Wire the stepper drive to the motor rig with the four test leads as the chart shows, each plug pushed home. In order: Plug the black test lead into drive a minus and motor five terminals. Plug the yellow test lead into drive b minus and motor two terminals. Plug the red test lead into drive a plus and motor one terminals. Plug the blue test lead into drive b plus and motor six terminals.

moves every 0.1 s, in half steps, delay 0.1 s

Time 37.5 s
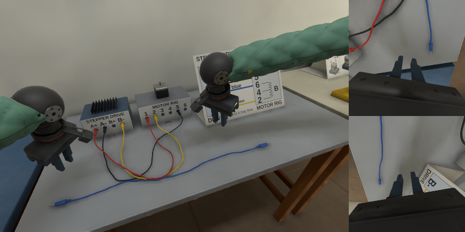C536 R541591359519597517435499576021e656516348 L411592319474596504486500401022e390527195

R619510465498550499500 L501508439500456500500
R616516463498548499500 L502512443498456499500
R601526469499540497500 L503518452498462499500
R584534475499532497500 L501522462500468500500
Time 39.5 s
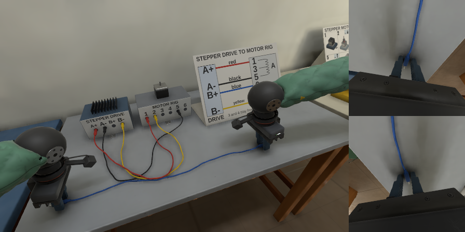C536 R572610349525597507473500596021e682527344 L412610303475597493527500404022e390533187

R501498498502500501478 L503496499500500500478
hold
hold
hold
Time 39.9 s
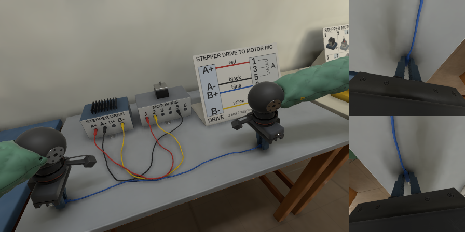C536 R572610349525597508473499596011e682527344 L412610303476597493527500404011e390533187

hold
hold
R497468501500498500500 L503470503500502500500
R488438504498494499500 L507444511500506500500e502484518
R466430511496480499500 L513438524500522500500e500478528
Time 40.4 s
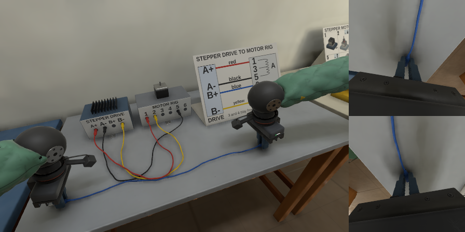C536 R572608349525597508472500596010e681526344 L412608303476597493526500404011e390533187

R447442517496464499500 L517446536500536500500
R435458525496456499500 L521460546500544500500
R430476528495454496500 L524472551500546500500
R428486529495452496500e419492513 L527482555500546500500
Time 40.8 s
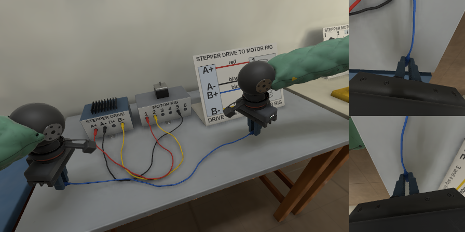C536 R561596353524597510450503587010e672519346 L415597311475597499503500400010e390529192

R428490529497452497500 L528486557502544501500
R428492527497452497500 L529488560502546501500e505474557
R430494528497452497500 L531490560502546501500
R433496531498452495500 L531492562502546501500
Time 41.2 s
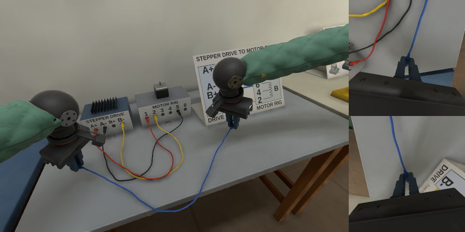C536 R545594360523596515423508563010e657517348 L420595324476597508468500405010e390525201

R435496532498452495500 L531494562500544500500
R437496532499452496500 L529496560500544500500
R436496534499450496500 L531496560501546498500
R442496536499452496500 L527496559503546499500e513482558
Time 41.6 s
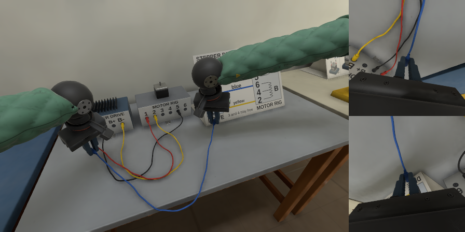C536 R528594368520596522405514527010e640517348 L427595340481597516435500424010e392521215

R446498538499452496500 L525498560502546501500e514484560
R451500542502452494500 L523502559500544500500e514492560
R453506547502452494500 L519508558500544500500e515496559
R462514552501458496500 L512510555502540501500
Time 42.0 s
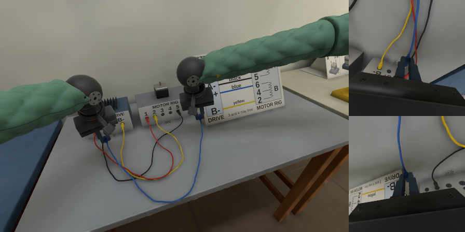C536 R515595378515595528402519490010e630518348 L432596353488597522413500451010e395518226

R468520552501468496500 L507512551502532501500
R478520547503482499500 L503514544500518500500
R486520538502492501500 L498514533500508500500
R497512520 L500508517
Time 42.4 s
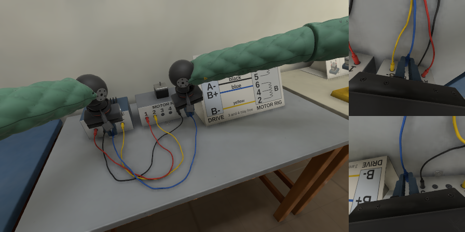C536 R509599388512594531407521471010e625520348 L433599363492597524405500469010e397518232

R501500503 L501500503
hold
hold
hold
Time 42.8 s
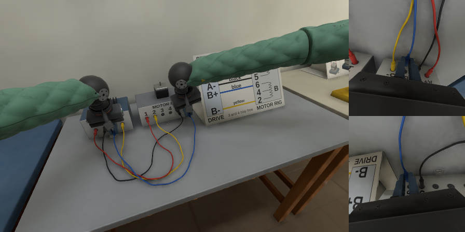C536 R508601390511594531407521470010e624522348 L432601366493597524405500470010e397519234

hold
R502498507 L499496504
R500498513498500499500 L498496506
L495496507
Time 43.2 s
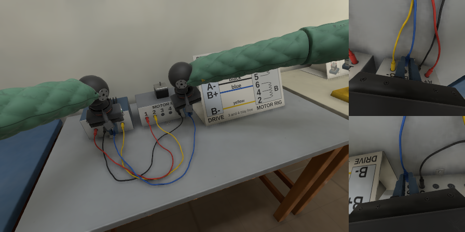C536 R508601391511594531407521471010e624522348 L432601366493597524405500470010e398519235

R502496501 L495496507502500501500
R501496503 L497496508
R500496506 L499496508
R498496510 L498496510
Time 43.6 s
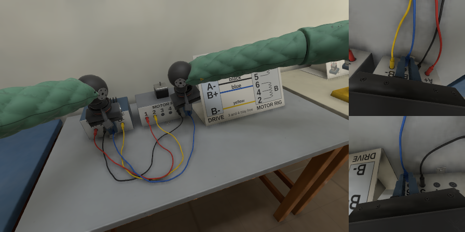C536 R508601393512595530407521470010e623522347 L431601368493597525405500470010e398519236

R498498512 L498496510
hold
L501496503
hold
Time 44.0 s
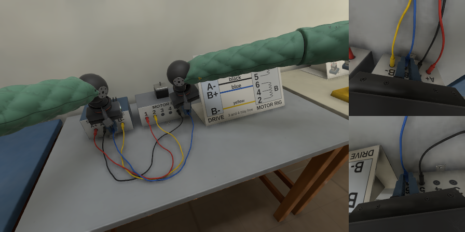C536 R507601394512595530407521471010e622523347 L430601370493597524405500470010e399519238

hold
R501498509 L500496506e508496520
R499498515 L498496512
R499498515 L497496514
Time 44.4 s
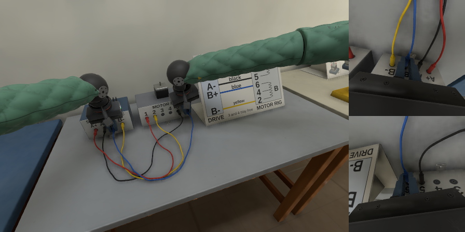C536 R507601395512595530407521470010e622523347 L430601371493597524405500470010e399518238

R499498515 L497496514
R498498518 L496496516
R498500518 L496496518
hold
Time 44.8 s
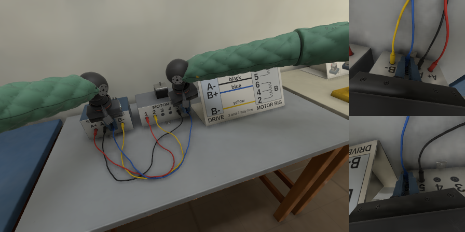C536 R506601397512595529407521470010e620524347 L429601373493597523405500470011e400518241

hold
R499498508500500500500
R500498506496500499500
R499498508
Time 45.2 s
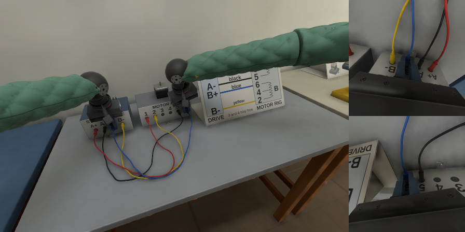C536 R506600397514595527407522470010e618524347 L429601373493597523405500470010e400518241

R498498510
R500498513501498503500
hold
hold
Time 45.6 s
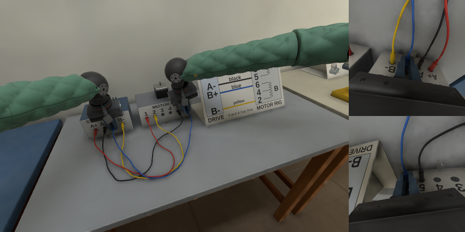C536 R506600397514596525407521470011e618525347 L429601373493597523405500470010e400518242

L498496510
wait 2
R499498508
R500498506
R499498508
R500498511
R500498513
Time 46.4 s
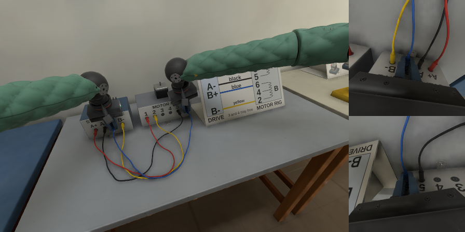C536 R506601397514596526407521470010e618525347 L429601373493597523405500470010e400518242

hold
hold
R501498504 L501496503
R503498499 L503496499
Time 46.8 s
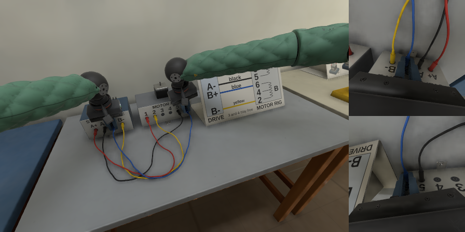C536 R506601397514596525407521470010e618525347 L429601373493597523405500470010e400518242

R503498497 L503496497
hold
hold
R505496498502500501511 L503496497502500501512
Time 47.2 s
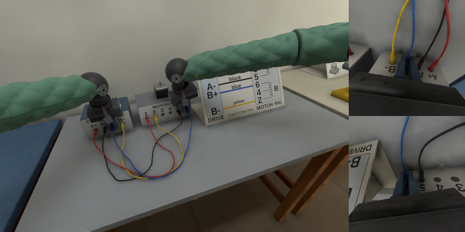C536 R506601397513596527407521470010e619524347 L429601373493597524405500470010e400518240

hold
R503496497500500500500 L503496497500500500500
R503496497
hold
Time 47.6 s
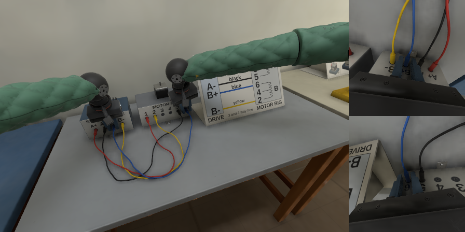C536 R506601397513595527407521470021e620524347 L429601373493597524405500470022e399518240

hold
R502484494 L502482494
R500458487501500504500 L502458490
R505436470498500510500 L499438474
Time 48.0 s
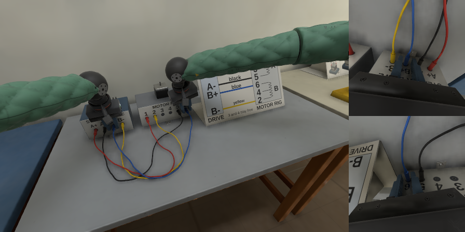C536 R506599396512596527407521470021e620523347 L429599372493597524405500470022e399518239

R512422449498500516500 L496422454e491484467
R516426433497500520500 L490424439
R519434426496500522500 L487430436
R516444431498500518500 L486444440500500500500
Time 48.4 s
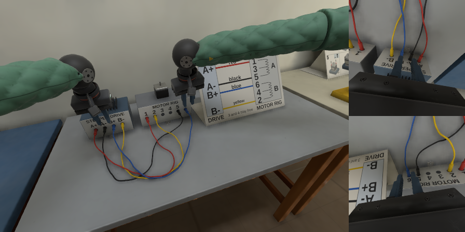C536 R508583385500597526405508469021e631516348 L428583362492597525405500470022e396515229

R513458447498500512500 L489456454
R510474465 L493472468
R505488485
L501494496
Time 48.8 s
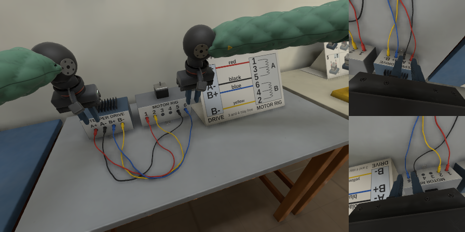C536 R511576375493597525405501469021e641513348 L425576353493597525405500470022e393516218

L503496499
hold
hold
R503494497
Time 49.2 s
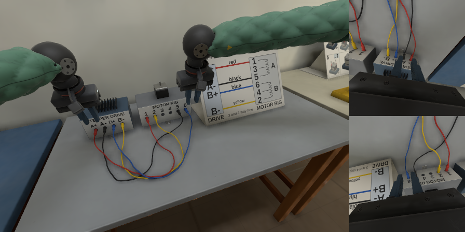C536 R510576375493597525405501469021e641513348 L425576353493597525405500470022e393516218

R503494497499500502500 L503494497
R503496497
hold
hold
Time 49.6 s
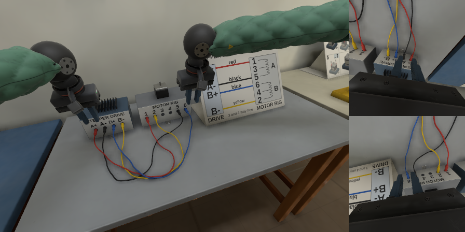C536 R511575375492597524405500469021e641513348 L425575353493597525405500470022e393516217

hold
hold
L503496497
hold
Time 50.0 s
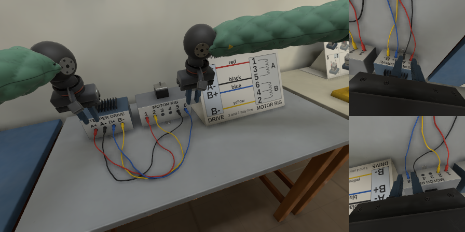C536 R511575375492597524405500469021e641513348 L425576353493597525405500470022e393516217

hold
hold
hold
hold
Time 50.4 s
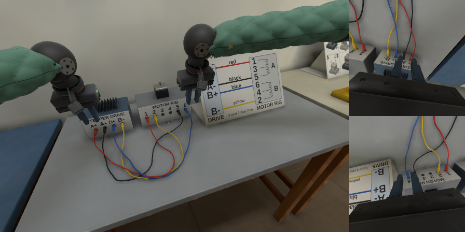C536 R511575375492597524405500469021e641513348 L425576353493597525405500470022e393516217

done
